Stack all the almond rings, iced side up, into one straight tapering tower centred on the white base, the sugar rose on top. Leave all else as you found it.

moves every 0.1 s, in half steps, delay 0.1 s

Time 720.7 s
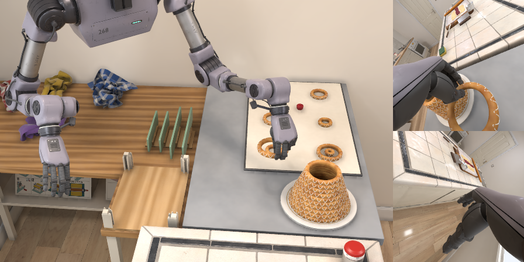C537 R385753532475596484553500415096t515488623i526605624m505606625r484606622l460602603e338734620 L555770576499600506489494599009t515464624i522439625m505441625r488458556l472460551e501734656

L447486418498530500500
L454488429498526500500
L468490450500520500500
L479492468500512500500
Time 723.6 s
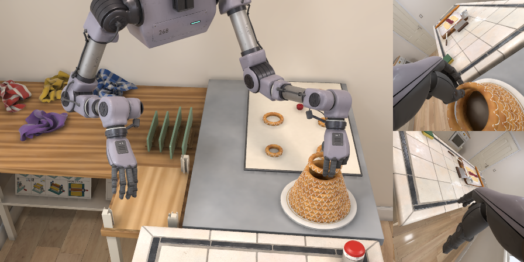C537 R435753528475596485553500415096t515488623i526605624m505606625r484606622l460602603e388734616 L594768554501600505512495599009t515464624i522439625m505441625r488458556l472460551e547729635

L498524502498500496500
L498524502496500500500
L500518502494500502500
L502514502494500504500
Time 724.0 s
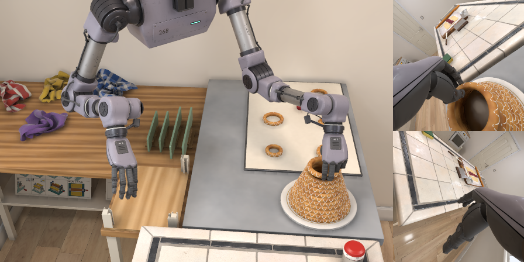C537 R435753528475596485553500415096t515488623i526605624m505606625r484606622l460602603e388734616 L594773554502600502512498599009t515464624i522439625m505441625r488458556l472460551e546730638

L502510500t501493497i500503499m500503498
L500506500498500502500t500498500i500501500m500501500
Lt500501500i500499500m500499500
hold
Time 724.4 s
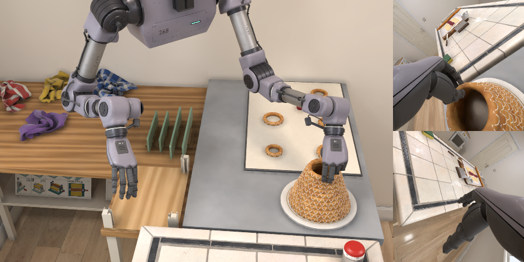C537 R435753528475596485553500415096t515488623i526605624m505606625r484606622l460602603e388734616 L594775554500600500512500599011t515465624i522439625m505440625r488458556l472460551e547730638

Lt500501500i500499500m500499500
Lt500501500i500499500m500499500
Lt500503500i500497500m500497500
Lm500497500
Lt500503500m500497500r500501503l500501502
Lt500503500r500501505l501502505
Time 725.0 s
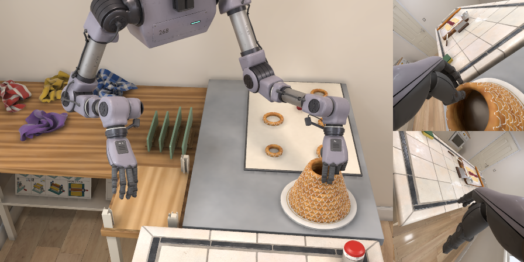C537 R435753528475596485553500415096t515488623i526605624m505606625r484606622l460602603e388734616 L594775554500600500512500599017t515469624i522435625m505437625r488458556l472460551e547730638

Lr500501505l501502506
Lr500501506l500501505
Lr500501505l500500504
Lr500501504
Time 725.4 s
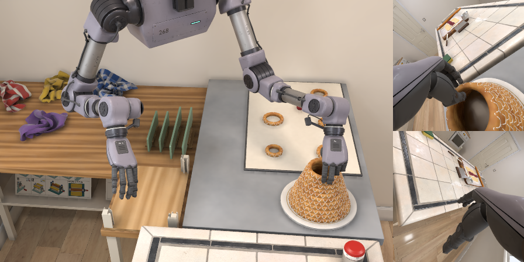C537 R435753528475596485553500415096t515488623i526605624m505606625r484606622l460602603e388734616 L594775554500600500512500599021t515471624i522435625m505436625r489459563l473462557e547730638

hold
L500498500
L500488500
L502476502i500501500
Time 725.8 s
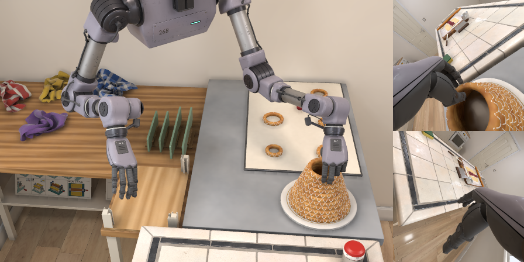C537 R435753528475596485553500415096t515488623i526605624m505606625r484606622l460602603e388734616 L594774554500600500512500599021t515471624i522435625m505436625r489460566l473462559e547730638

L505464508
L508460519
L513472541
L521486563
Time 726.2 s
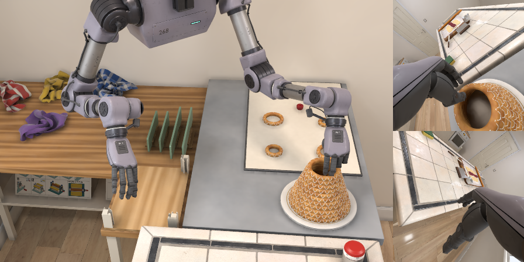C537 R435753528475596485553500415096t515488623i526605624m505606625r484606622l460602603e388734616 L595767557500600500512500599020t515471624i522436625m505436625r489460566l473462559e548731640

L528496580
L533500592
L534504598
L534506598
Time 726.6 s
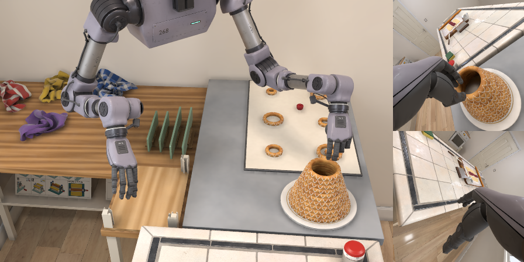C537 R435753528475596485553500415096t515488623i526605624m505606625r484606622l460602603e388734616 L602766578500600500512500599020t515471624i522436625m505436625r489460566l473462559e556734661

L534512596
L533522590
L526536576
L523552566
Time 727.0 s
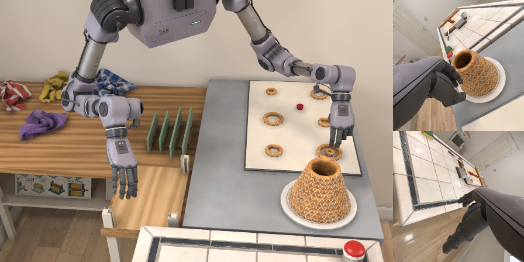C537 R435753528475596485553500415096t515488623i526605624m505606625r484606622l460602603e388734616 L609771597500600500512500599020t515471624i522436625m505436625r489460566l473462559e565731684

L523566564
L523576564
L521578563
L521580561
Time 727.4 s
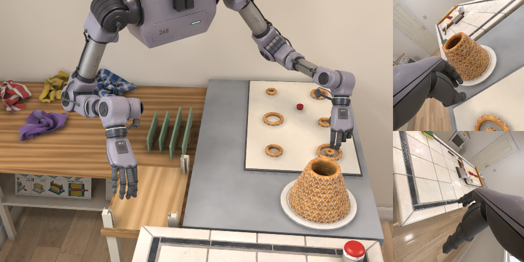C537 R435753528475596485553500415096t515488623i526605624m505606625r484606622l460602603e388734616 L614786611499600500512500599020t515471624i522436625m505436625r489460566l473462559e566728694

L518572551
L515564543
L508550527
L503532514
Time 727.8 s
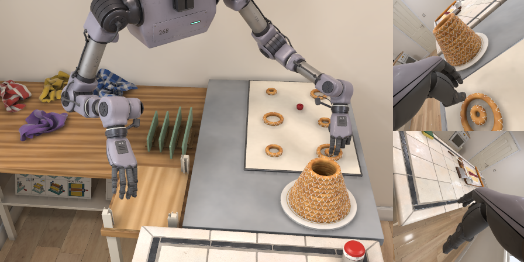C537 R435753528475596485553500415096t515488623i526605624m505606625r484606622l460602603e388734616 L617800620499600500512500599020t515471624i522436625m505436625r489460566l473462559e566727696

L500516502
hold
hold
hold
L500510502
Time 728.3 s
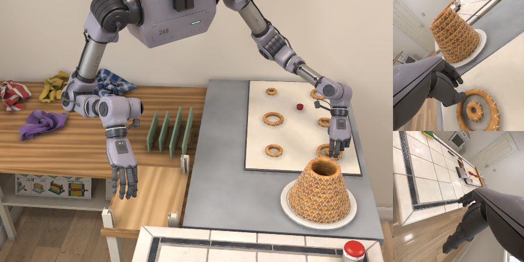C537 R435753528475596485553500415096t515488623i526605624m505606625r484606622l460602603e388734616 L617802621500600500512500599020t515471624i522436625m505436625r489460566l473462559e565728695

L500520502
L500528500
L500528498500498498500
L500526498
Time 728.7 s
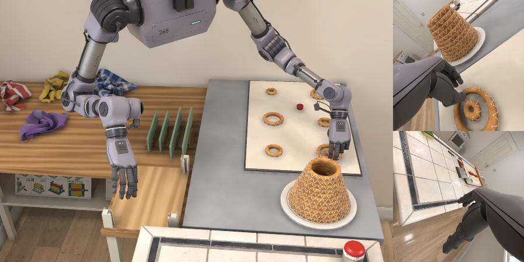C537 R435753528475596485553500415096t515488623i526605624m505606625r484606622l460602603e388734616 L617806621500600500512500599020t515471624i522436625m505436625r489460566l473462559e565729693

L498520500t500499500i500501500m500502500
L500512500i500499500m500501500
L500506500t501495499i500502500m500502499r500500499l500500499
L500504500t501491498i500504499m500504498r500500497l500500497
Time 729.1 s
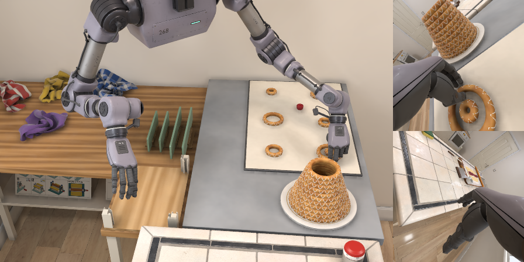C537 R435753528475596485553500415096t515488623i526605624m505606625r484606622l460602603e388734616 L617810621500600500511500599019t515471624i522436625m505437625r489460566l473462559e564730690

L500502500t501493498i500504499m500503499
Lt501492498i500504499m500504499r500500497
Lr500500497l500500498
Li500504499l500500498
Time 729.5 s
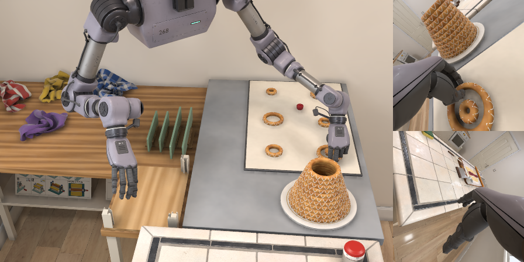C537 R435753528475596485553500415096t515488623i526605624m505606625r484606622l460602603e388734616 L617811621500600500511500599010t516464623i522439625m505440624r489460562l473462556e564730690

Lt500494498m500503499r500500497l500500498
Li500504499r500499497l500499498
Ll500499498
Lm500503499r500499498l500499498
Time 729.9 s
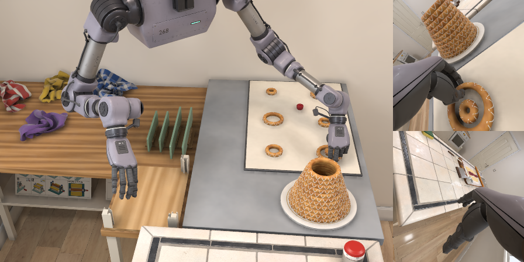C537 R435753528475596485553500415096t515488623i526605624m505606625r484606622l460602603e388734616 L617811621500600500511500599009t516464623i522439625m505440624r488459558l473461554e564730690

Li500504499r500499498l500499498
L500500500
L500490500502500500500r500499499l500499499
L500476500
L500456496504500500500t500497500i500502500m500502500r500499499
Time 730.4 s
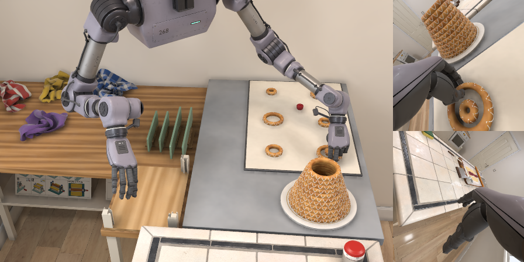C537 R435753528475596485553500415096t515488623i526605624m505606625r484606622l460602603e388734616 L617809621501600501511499599009t515464623i522440625m505440624r488458556l472460551e564730691

L497440490506500500500r500499500
L494432478504498500500
L489426467504496502500t501494498i500503499m500502499
L486424453502494502500t501492498m500503499
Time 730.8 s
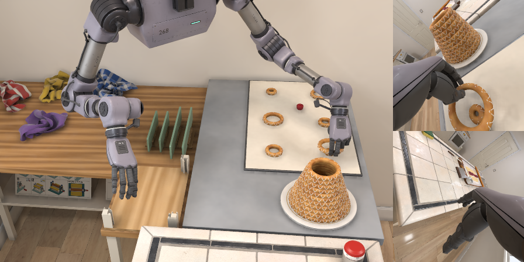C537 R435753528475596485553500415096t515488623i526605624m505606625r484606622l460602603e388734616 L616798618501600503510497599010t515465624i522440625m505441625r488457556l472460551e564729695

L483424441500494500500t501491497i500503499
L481422433500494500500
L479426433500492500500t501491497i500505499m500505498
L479430431500492500500
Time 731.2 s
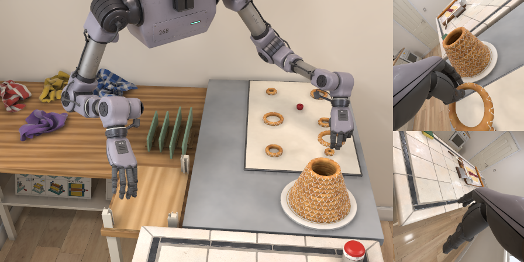C537 R435753528475596485553500415096t515488623i526605624m505606625r484606622l460602603e388734616 L612779605501600504505496600009t516464623i522440625m505441625r488457556l472460551e564731687

L478434427500492500500
L478446419500492500500
L475464416500490500500
L471478408500490500500
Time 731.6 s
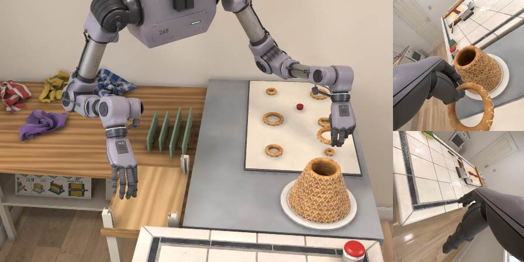C537 R435753528475596485553500415096t515488623i526605624m505606625r484606622l460602603e388734616 L607767589500600504498496600008t516464623i522440625m505441624r488457556l472460551e558734669

L468488402500488500500
L470494400500488500500
L470498404500490500500
L476500420500492500500
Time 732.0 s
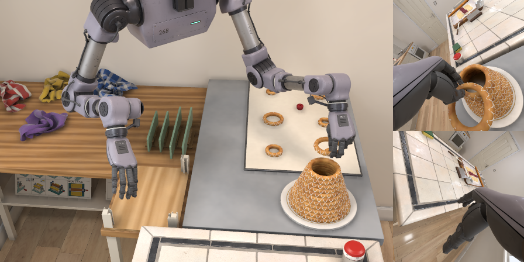C537 R435753528475596484553500415096t515488623i526605624m505606625r484606622l460602603e388734616 L601764568499600504490496599008t516464623i522440625m505441624r488457556l472460551e548733646

L479502435500492498500
L487506459
L492510481500498500500
hold
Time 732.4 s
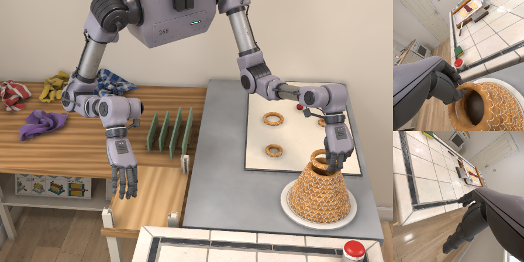C537 R435753528475596485553500415096t515488623i526605624m505606625r484606622l460602603e388734616 L597765556500600504485496599008t516464623i522440625m505441624r488457556l472460551e544731637

L500502500t500493498i500504499m500503499
L502500500
hold
L500500500
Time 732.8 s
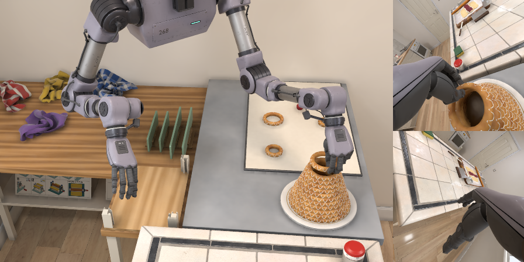C537 R435753528475596485553500415096t515488623i526605624m505606625r484606622l460602603e388734616 L597766555499600504485496599009t515464624i522440625m505441625r488457556l472460551e544730637

L498506500
L498512500502500500500
L498518502500500498500
L500520502494500498500
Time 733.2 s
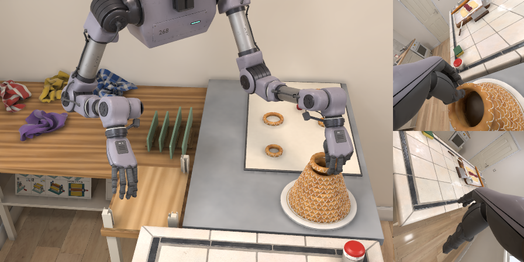C537 R435753528475596485553500415096t515488623i526605624m505606625r484606622l460602603e388734616 L597767555499600505485495599009t515464624i522440625m505441625r488457556l472460551e544731637

L500520504492500499500
L500512502494500498500t500495499i500503499m500503499
L500506500496500500500t500498500i500501500m500501500
Lt500501500i500499500m500499500
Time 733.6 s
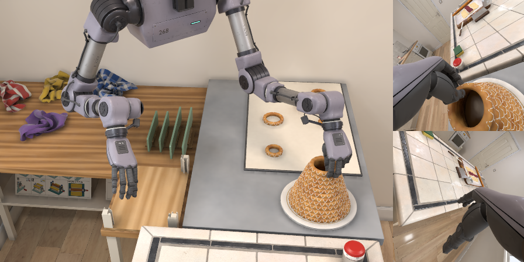C537 R435753528475596485553500415096t515488623i526605624m505606625r484606622l460602603e388734616 L597771555501600501485499599009t515464624i522440625m505441625r488457556l472460551e543732639

hold
Lt500501500i500499500m500499500
Lt500501500i500499500m500499500
Lt500503500i500497500m500497500
hold
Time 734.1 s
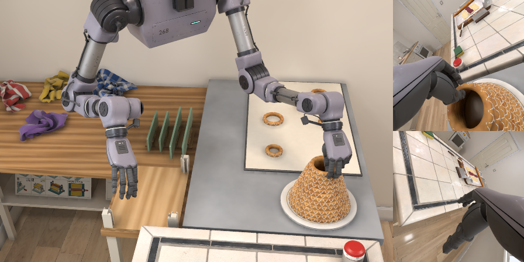C537 R435753528475596485553500415096t515488623i526605624m505606625r484606622l460602603e388734616 L597771555500600500485500599012t515466624i522438625m505439625r488457556l472460551e543732640

Lt500503500m500497500r500501503l500501502
Lt500502500i500499500r500501505l500501504
Lt500502500i500499500r500501505l500501504
Lr500501505l500501505
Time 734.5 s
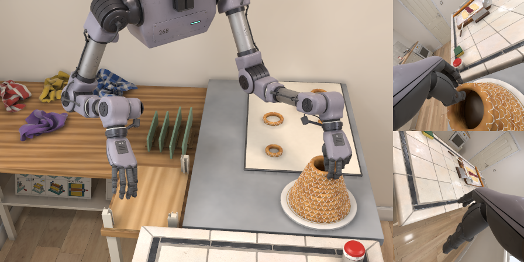C537 R435753528475596485553500415096t515488623i526605624m505606625r484606622l460602603e388734616 L597771555500600500485500599019t515470624i522436625m505436625r488458560l473461554e543732640

Lr500501504l500501504
Lr500502504l500501503
Ll500501502
L500498500m500499500
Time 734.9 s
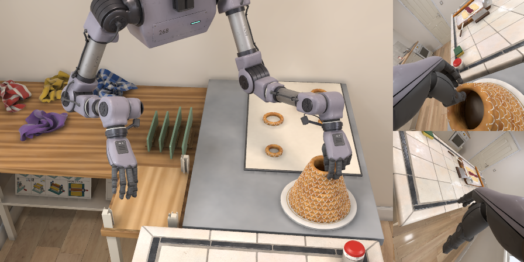C537 R435753528475596485553500415096t515488623i526605624m505606625r484606622l460602603e388734616 L597771555500600500485500599020t515471624i522435625m505436625r489460565l473462559e543732640

L500488500
L500474502t500503500i500498500m500497500
L499464508500496500500t500506500i501494500m500494500
L496460520500492500500t500509500i501491500m500492500
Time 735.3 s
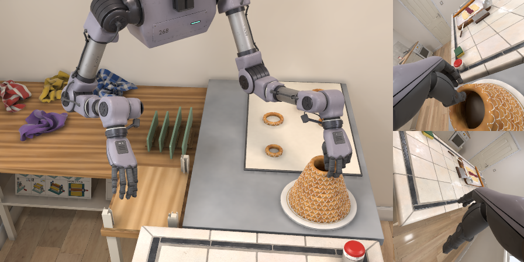C537 R435753528475596485553500415096t515488623i526605624m505606625r484606622l460602603e388734616 L596768556500600500485500599021t515471624i522435625m505434625r489460566l473463559e543732640

L491472543500484500500t500511500i501490500m500490500
L487486565500478500500t500511500i501489500m500489500
L484498583502472500500t500512500i501489500m500489500
L483502592502466500500t500512500i501489500m500489500
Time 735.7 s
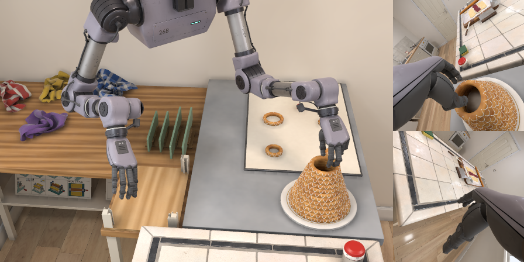C537 R435753528475596485553500415096t515488623i526605624m505606625r484606622l460602603e388734616 L595762564500600499474501597045t515483624i523423625m505423625r489460566l473463559e539736646

L482502598500464502500t500512500i501489500m500489500
L480502600500466502500t500511500i501489500m500489500
L482506600500464500500t500511500i501489500m500489500
L482512598502464500500t500511500i501490500m500489500
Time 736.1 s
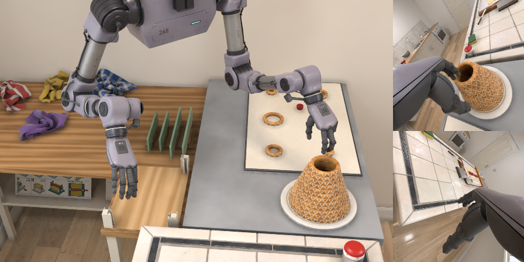C537 R435753528475596485553500415096t515488623i526605624m505606625r484606622l460602603e388734616 L591762585500600499450500587073t515497624i525409626m505409625r489460566l473463559e530742664

L482518598502466500500t500511499i501493500m500489500
L482524598502466500500i501494499m500492500
L482530600500464500500
L482536598500464500500
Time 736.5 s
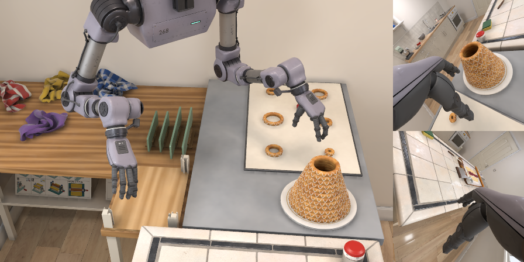C537 R435753528475596485553500415096t515488623i526605624m505606625r484606622l460602603e388734616 L587766607500600500429500570096t515511623i526397625m505395625r489460566l473463559e520742683

L482540598500464500500
L481540596500466500500
L482540600502466500500
L482540598502464500500
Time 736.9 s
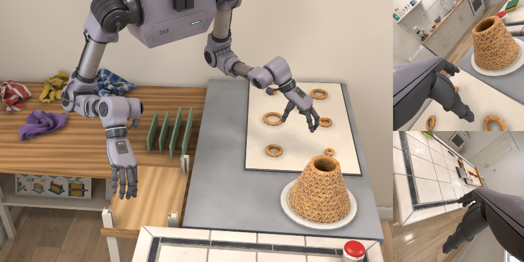C537 R435753528475596485553500415096t515488623i526605624m505606625r484606622l460602603e388734616 L583774628500600499413501549096t515512623i526396625m505394625r489460566l473463559e511737704

L482540598500464500500
L480542600500464500500
L481540596500466500500
L481540596500464500500
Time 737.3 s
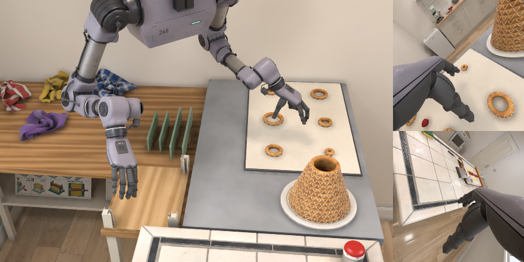C537 R435753528475596485553500415096t515488623i526605624m505606625r484606622l460602603e388734616 L579782650501600500403501524096t515512623i526396625m505394625r489460566l473463559e506728722

L482540598500464500500
L482540598500464500500
L482540598500464500500
L483538592500466500500
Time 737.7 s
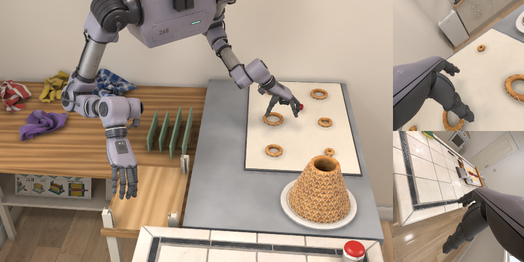C537 R435753528475596485553500415096t515488623i526605624m505606625r484606622l460602603e388734616 L574792674501600500400501494096t515512623i526396625m505394625r489460566l473463559e505715736

L484538581500470500500
L487534565500476500500
L493528541500484500500
L497522518
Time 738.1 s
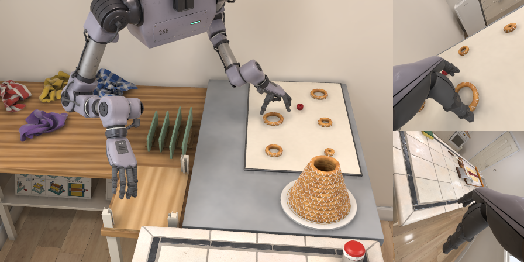C537 R435753528475596485553500415096t515488623i526605624m505606625r484606622l460602603e388734616 L571799689501600499403501476096t515512623i526396625m505394625r489460566l473463559e505710740

L498514506502498502500
hold
L500500498500500500500
hold
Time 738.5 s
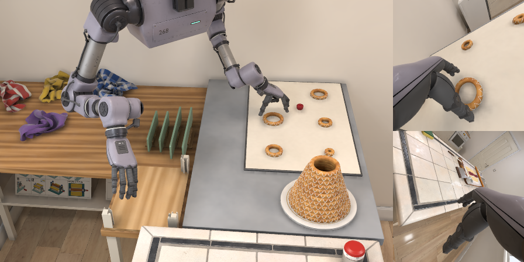C537 R435753528475596485553500415096t515488623i526605624m505606625r484606622l460602603e388734616 L571802691500600500404500472096t515512623i526396625m505394625r489460566l473463559e505711740

hold
L504510500
L506520502
L504528500
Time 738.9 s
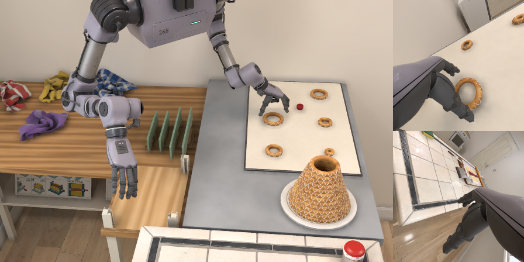C537 R435753528475596485553500415096t515488623i526605624m505606625r484606622l460602603e388734616 L571804691500600500404500472096t515512623i526396625m505394625r489460566l473463559e506712739

L500530500
L500528500
L500522502
L500512502
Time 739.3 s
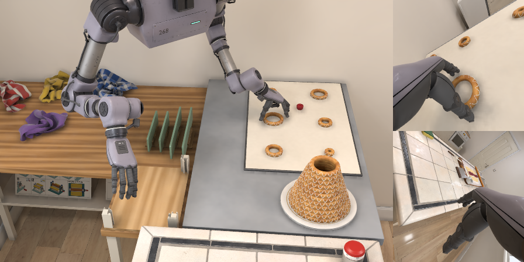C537 R435753528475596485553500415096t515488623i526605624m505606625r484606622l460602603e388734616 L572810691500600500404500472096t515512623i526396625m505394625r489460566l473463559e506715736

hold
hold
Lt500494501i500502500m500502500
Lt500491501i500505500m500505500
Lt500492501m500505500
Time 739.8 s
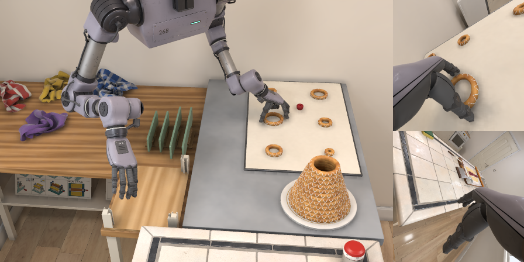C537 R435753528475596485553500415096t515488623i526605624m505606625r484606622l460602603e388734616 L572811691500600500404500472096t515508624i526399626m505395625r489460566l473463559e506715736

Lt500494500m500505500
Lt500495500i500503500m500505500
Lt500495500i499506500m500505500
Lt500497500i500502500m500501500
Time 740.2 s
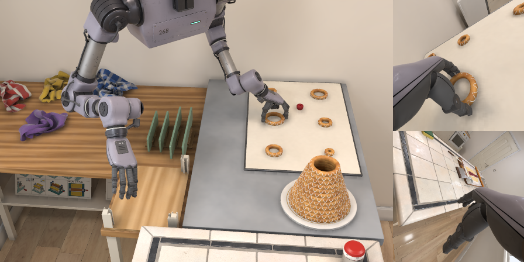C537 R435753528475596485553500415096t515488623i526605624m505606625r484606622l460602603e388734616 L572811691500600500404500472085t515502624i525402625m505401625r489460566l473463559e506715736

Lt500492501i500503501m500502500r500500499l500500499
Lt500487501i500504501m500504500r500500497l500500497
Lt500486501i500507501m500506500
Lt501488501r500500497
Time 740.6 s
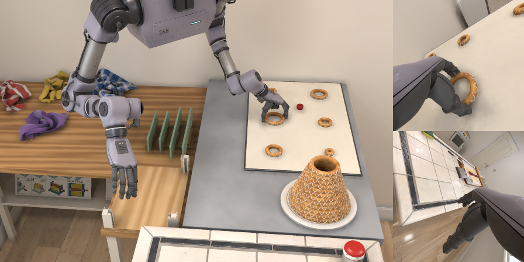C537 R435753528475596485553500415096t515488623i526605624m505606625r484606622l460602603e388734616 L572811691500600500404500472083t515500624i525402625m505401625r489460565l473462558e506715736

Lt501487501i499508501m500507501r500500497l500500498
Ll500500498
Lr500500497l500500498
Lm500506500r500499497l500499498
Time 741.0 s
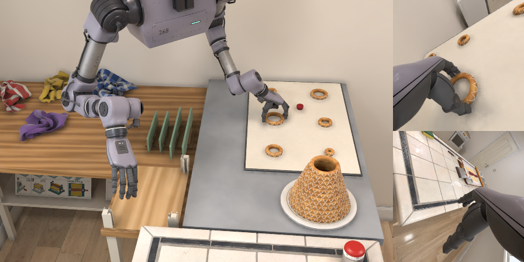C537 R435753528475596485553500415096t515488623i526605624m505606625r484606622l460602603e388734616 L572811691500600500404500472081t515499625i525404625m505402625r489460561l473462555e506715736

L500498500
L500488500r500499498l500499498
L500474498
L501456492500504500500
